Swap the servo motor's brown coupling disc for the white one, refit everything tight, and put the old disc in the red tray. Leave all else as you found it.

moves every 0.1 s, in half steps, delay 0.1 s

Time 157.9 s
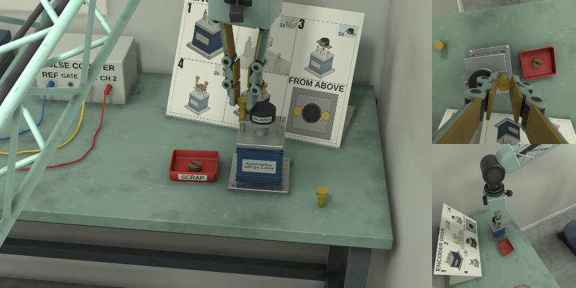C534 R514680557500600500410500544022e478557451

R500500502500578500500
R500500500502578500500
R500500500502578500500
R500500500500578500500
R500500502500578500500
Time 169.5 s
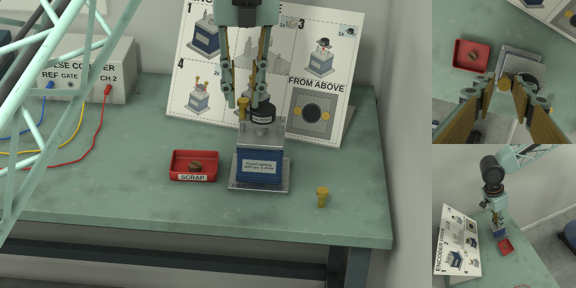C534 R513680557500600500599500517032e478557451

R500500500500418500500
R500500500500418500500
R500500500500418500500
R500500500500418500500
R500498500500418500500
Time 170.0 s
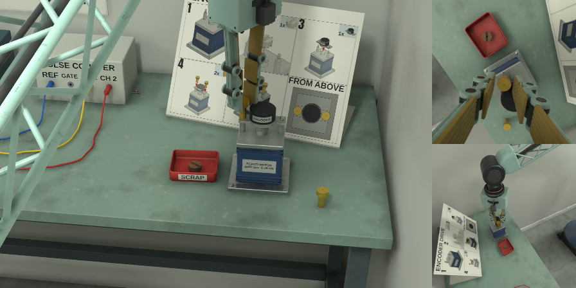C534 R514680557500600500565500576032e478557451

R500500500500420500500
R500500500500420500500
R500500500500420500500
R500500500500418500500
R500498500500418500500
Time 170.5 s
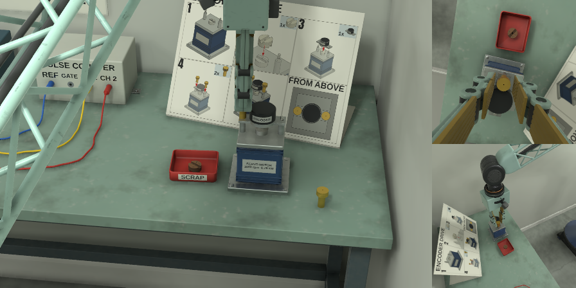C534 R513680557500600500494500600032e478556451

R500500500500420500500
R500502500500420500500
R500500500500418500500
R500500500500418500500
R500500500500418500500
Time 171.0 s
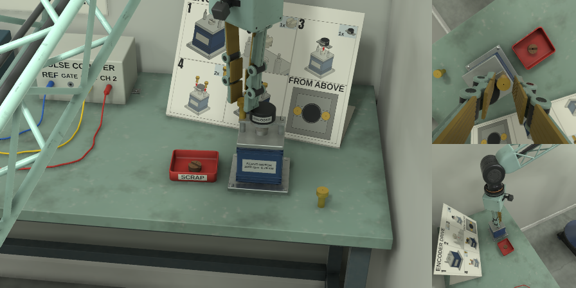C534 R513680557500600500426500568032e478556451

R500500500500420500500
R500500500500420500500
R500500500500420500500
R500500500500418500500
R500500500500418498500
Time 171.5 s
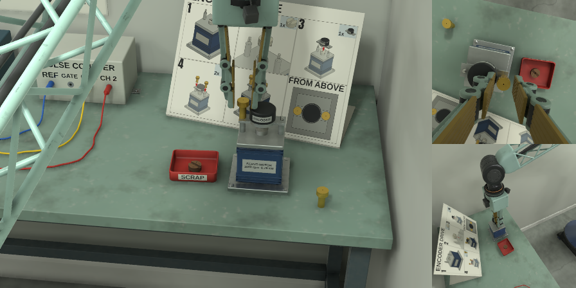C534 R513680557500600500400500498032e478557451

R500500500500420498500
R500500500500420500500
R500500500500418500500
R500500500500418500500
R500498500500420500500
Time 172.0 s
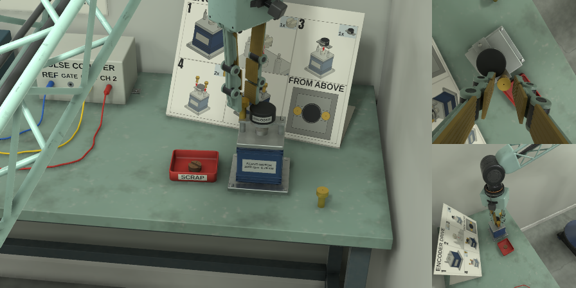C534 R513680557500600500430500429032e478556451

R500500500500420500500
R500502500500418500500
R500500500500418500500
R500500500500420500500
R500500500500420500500
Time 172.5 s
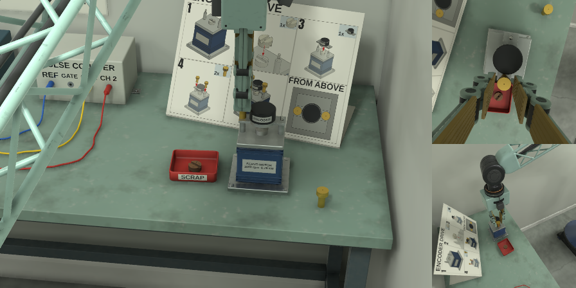C534 R513680557500600500506500400032e478557451

R500500500500418500500
R500500500500418500500
R500500500500420500500
R500500500500420500500
R500500500500424500500
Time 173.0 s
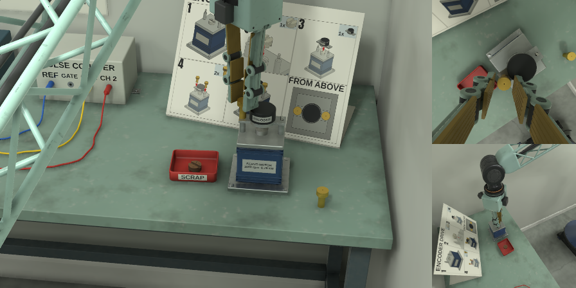C534 R513680557500600500568500426032e478557451

R500500500500452500500
hold
hold
hold
R500500500500504500467
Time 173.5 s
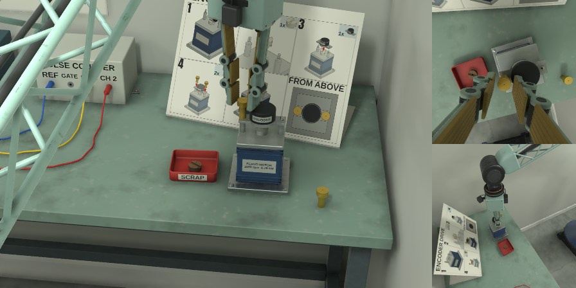C534 R513680557500600500586500449032e478557451

R500500500500512500500
R500500500500538500500
R500500500500564500500
R500500500500578500500
R500500500500580500500
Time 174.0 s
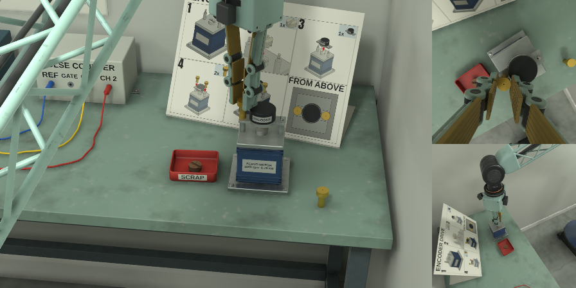C534 R514680557500600500564500423022e478557451

R500500500500580500500
R500500500500580500500
R500500500500580500500
R500500500500580500500
R500500500500580500500
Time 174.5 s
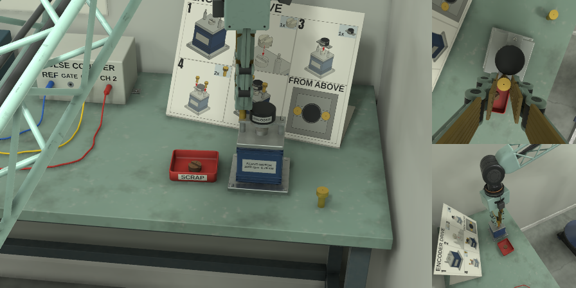C534 R514680557500600500493500400022e478557451

R500500500500578500500
R500500500500578500500
R500500500500580500500
R500500500500580500500
R500500500500580500500
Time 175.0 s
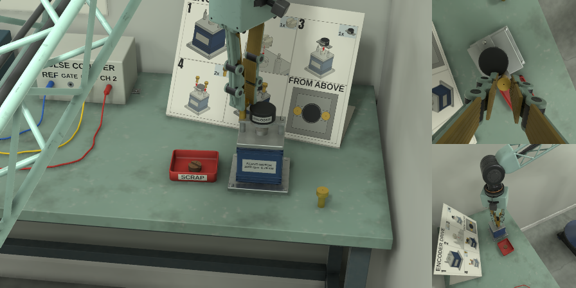C534 R514680557500600500427500432022e478557451

R500500500500580500500
R500500500500578500500
R500500500500578500500
R500500500500580500500
R500500500500580500500
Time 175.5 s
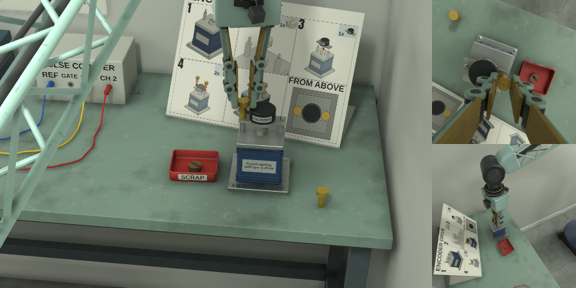C534 R514680557500600500400500499022e478557451

R500500500500582500500
R500500502500582500500
R500500500500582500500
R498500500500582500500
R498500500500582500500
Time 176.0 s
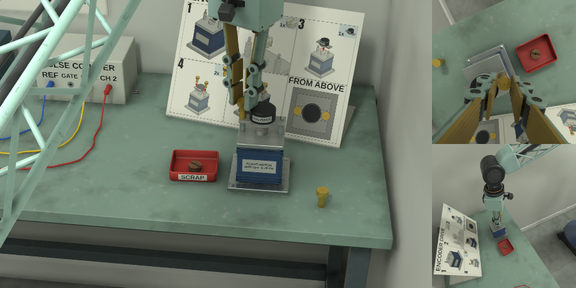C534 R514680557500600500426500567023e478557451

R500500502500582500500
R500500500500576502500
R500500500500546502500
R500500500502518500500
hold
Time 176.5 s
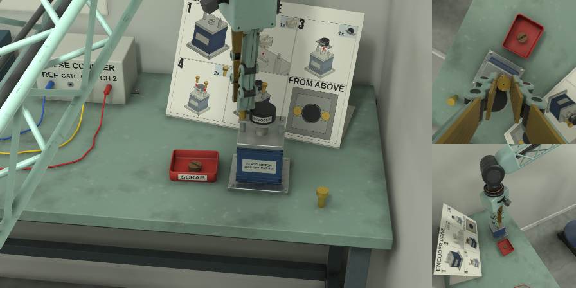C534 R514680557500600500474500597023e478557451

hold
R500500502500502500539
hold
hold
R500498500
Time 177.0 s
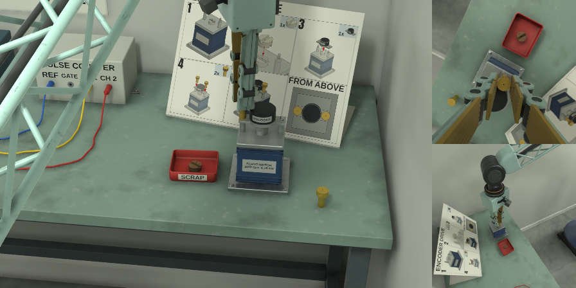C534 R514680557500600500475500597028e478556451

hold
hold
hold
hold
R500498500
R502480500500494500500
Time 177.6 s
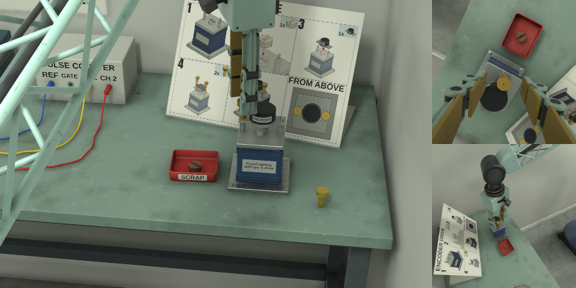C534 R514680557500600500476500597062e478556451

R507464495500486500500
R528462480500468500500
R551478464500450502500
R569496453498440502500
R576502450498436500500
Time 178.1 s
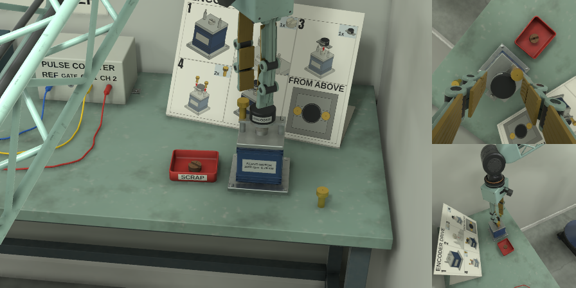C534 R521673552500600501449500586062e481550447

R574510450500436500500
R569516453500434500500
R565522454498434500500
R558530459498432500500
R555538465498432498500
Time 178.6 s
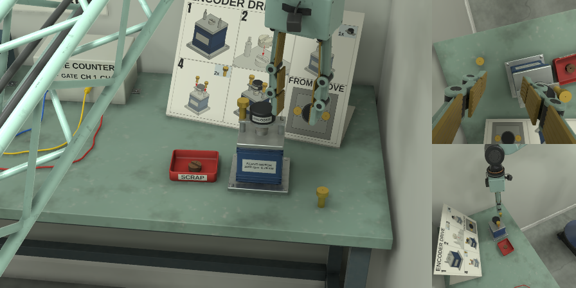C534 R540677539499600500409499541062e493546441

R548546470500432498500
R539558472500430498500
R532566477500430498500
R525572484500432498500
R518572489500438498500
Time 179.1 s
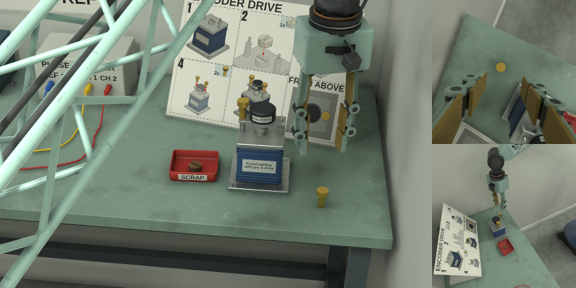C534 R551692532499600500403499477062e501552439

R509564493500452498500
R502548498500466498500
R500524498500482498500
R500508500
hold
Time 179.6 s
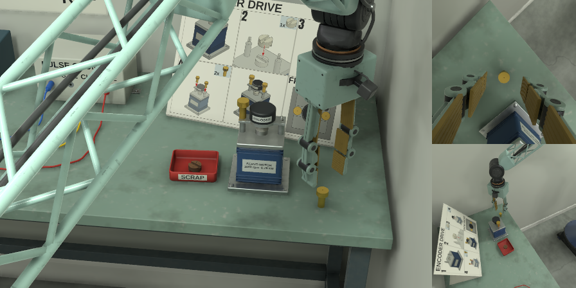C534 R553705530500600500416500445062e504561441

hold
R500528502500500500476
R498554502
R498560500
R498542500
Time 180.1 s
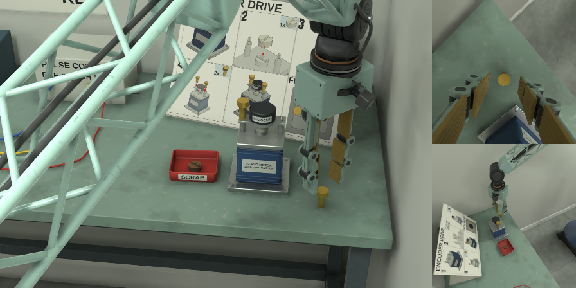C534 R552712531500600499416500445046e504564442

R500518500
hold
hold
hold
R500502500500500500462
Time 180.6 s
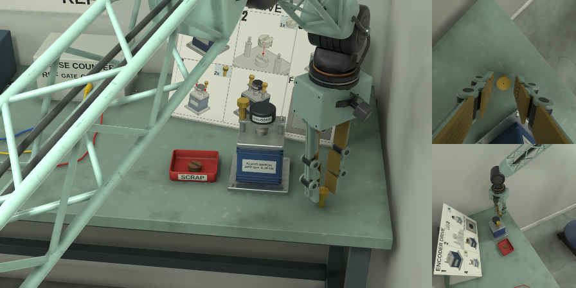C534 R552716530500600500416500446038e505568443

hold
hold
hold
hold
hold
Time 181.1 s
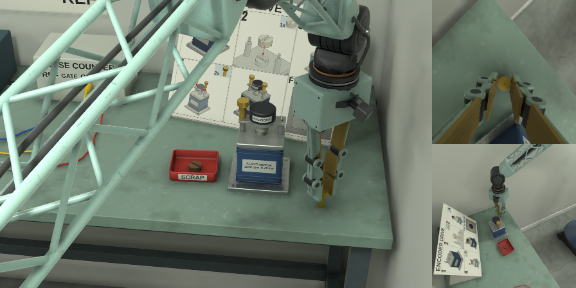C534 R552716530500600500416500446022e505568443

hold
hold
R500482500500494500500
R500460500500482500500
R500436500500464500500
R500424502500450500500
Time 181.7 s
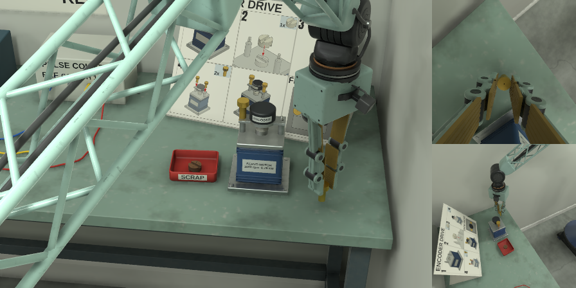C534 R552710530500600501422501438022e504565442

R497416504498438502500
R495412507498432502500
R492416509498430502500
R490418512498430500500
R485426518498430500500
